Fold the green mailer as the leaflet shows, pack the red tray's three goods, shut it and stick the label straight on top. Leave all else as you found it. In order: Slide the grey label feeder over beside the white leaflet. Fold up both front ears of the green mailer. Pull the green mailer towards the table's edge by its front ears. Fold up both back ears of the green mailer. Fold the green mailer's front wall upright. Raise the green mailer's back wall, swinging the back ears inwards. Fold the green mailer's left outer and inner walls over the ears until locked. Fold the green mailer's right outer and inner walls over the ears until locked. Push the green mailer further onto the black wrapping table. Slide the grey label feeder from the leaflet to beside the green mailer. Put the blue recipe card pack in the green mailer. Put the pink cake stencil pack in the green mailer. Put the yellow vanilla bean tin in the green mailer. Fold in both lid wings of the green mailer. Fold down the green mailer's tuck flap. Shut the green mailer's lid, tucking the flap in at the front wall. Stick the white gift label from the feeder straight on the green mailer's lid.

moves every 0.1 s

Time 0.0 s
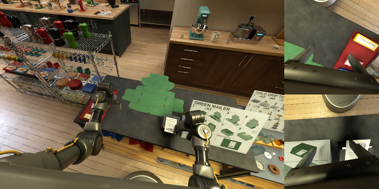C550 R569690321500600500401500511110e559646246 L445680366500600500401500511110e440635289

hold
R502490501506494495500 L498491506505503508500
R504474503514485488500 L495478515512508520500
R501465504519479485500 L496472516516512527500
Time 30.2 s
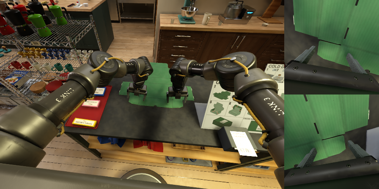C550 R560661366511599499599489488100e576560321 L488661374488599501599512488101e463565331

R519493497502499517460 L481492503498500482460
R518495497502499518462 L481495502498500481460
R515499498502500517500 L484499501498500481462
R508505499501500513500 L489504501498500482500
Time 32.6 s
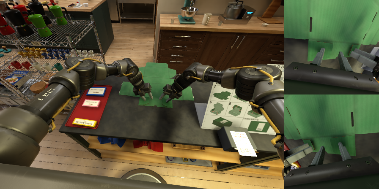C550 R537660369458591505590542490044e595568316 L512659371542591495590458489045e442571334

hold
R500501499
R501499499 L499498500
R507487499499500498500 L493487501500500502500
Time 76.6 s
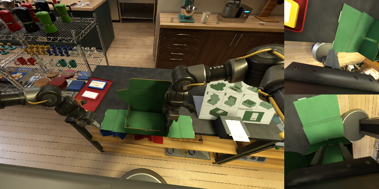C550 R537648323498600491489491401048e592553319 L435661322543590495590457490000e360569297

hold
hold
hold
hold
L500510502
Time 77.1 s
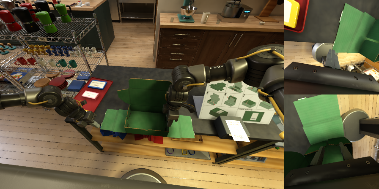C550 R537648323498600491489491401048e592553319 L435661322542590495590457490000e360569297

L500519504500500501500
L500522503
L500518502
L505513501
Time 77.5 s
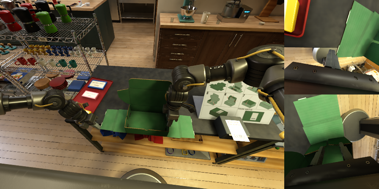C550 R537648323498600491489491401048e592553319 L435669323542591495590458490000e362574298

L508499500e503498505
L507482500
L506468500
L512459500
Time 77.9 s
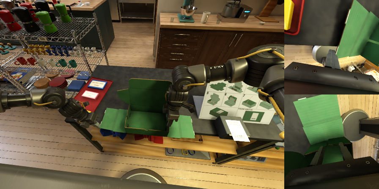C550 R537647323498600491489491401048e592552319 L437663322541591495590458490000e362570299

L518456500500500500500
L523457499500500502500
L528460499500500505500e520478527
L534465498500500508500
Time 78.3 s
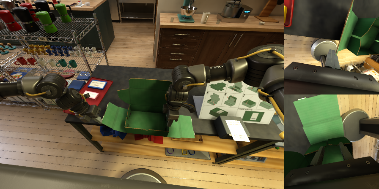C550 R537648323498600491489491401049e592553319 L446645321538592496592462490000e365562305

L539469498501500509500
L541477497501501511500
L542483497501501513500
L541490497501500514500e579473544
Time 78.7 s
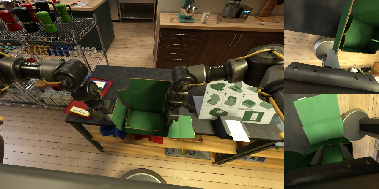C550 R537648323498600491489491401048e592553319 L462634320523597497597477489000e388553324

L539495497501500513512e580470534
L532500502503500507500e556481520
L524504506504500499534
L518510512507500494500
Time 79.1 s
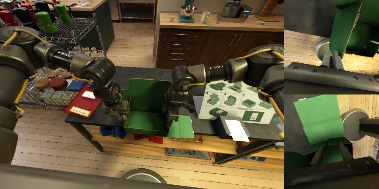C550 R537648323498600491489491401048e591553319 L475633320513599502599487489019e411546334

L514518516509500492537
L511522520512501492500
L508525522513501494518
L505526522514500497500
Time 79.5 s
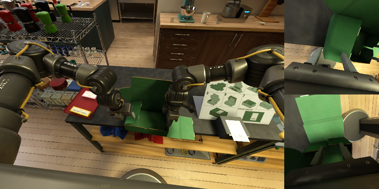C550 R537648323498600491489491401049e592553319 L481642327524596517596479484066e410556333

L503527522514499500494
L504527521514498504500
L504525520513497507488
L503520519512496508500
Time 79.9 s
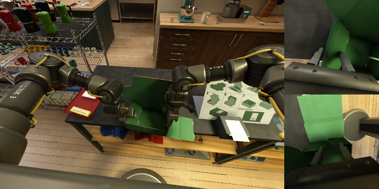C550 R537648323498600491489491401049e592553319 L483653336519591536598486483054e417566334

L500516517511495509496e543505505
L497511515509495509500e539499506
L496507513506496507491e528496504
L495504509e514496500
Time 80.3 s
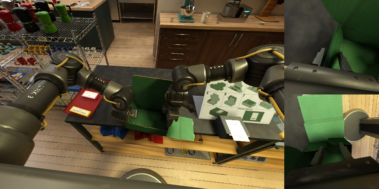C550 R537647323498600491489491401049e592552319 L482657341507587548599499488041e431566336

L494502506502499502490
L494500503
L493499502500500500490
L493499502
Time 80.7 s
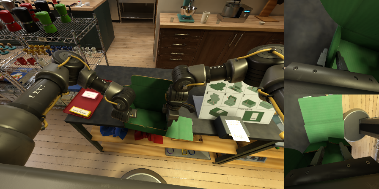C550 R537648323498600491489491401049e592552319 L481657343507586550599499489025e431566336

L494500502499499502490
L497501502499499502490
L497502501499499503490
L498503501499498503490
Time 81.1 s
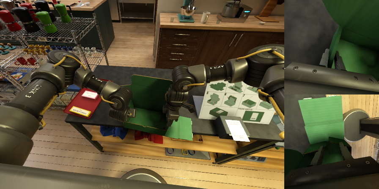C550 R537648323498600491489491401049e592552319 L480656343509586551599497487017e428565336

L498503501498498503491
L499503501498498503492
L501503501498497503494
L501502501498497503495
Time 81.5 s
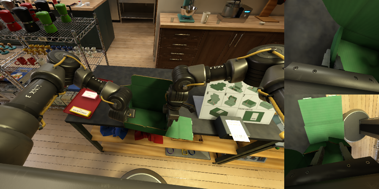C550 R537648323499600491489491401049e592552319 L479656343508586551599498487010e429565336

L501502501498497502495
hold
L500503497e515496500
L500502493e518493502
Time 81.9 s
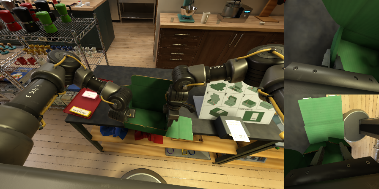C550 R537648323499600491489491401048e592552319 L479656342508586551599499486010e430565336

L500502491e519494501
L500502490e518493501
L500501490e518492500
L500501490e516493500
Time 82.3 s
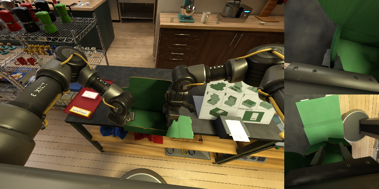C550 R537648323499600491490491401048e592552319 L478657338506586551599500488009e436562336

L501501493
hold
hold
L502507498498501500508
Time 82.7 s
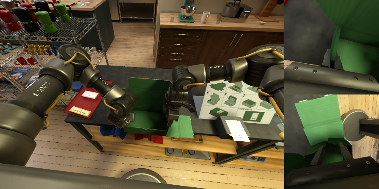C550 R537647323499600491489491401048e592552319 L478657337505586551599500489009e438561336

L501512498498502500500
L501515498
L501516498
L501515499
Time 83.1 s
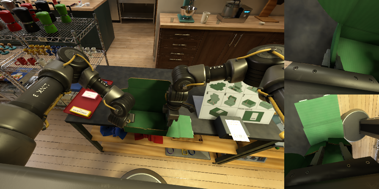C550 R537648323498600491489491401049e592553319 L478659337506587549599501488010e436563337

L501515500501501499510
L501514500502501499505
L500512503
L500513504
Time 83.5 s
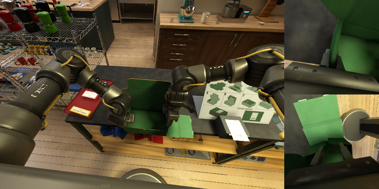C550 R537647323498600492489492401049e592553320 L478661336506589546599500487015e434564337

L500514504
L500515504
L500516505
hold
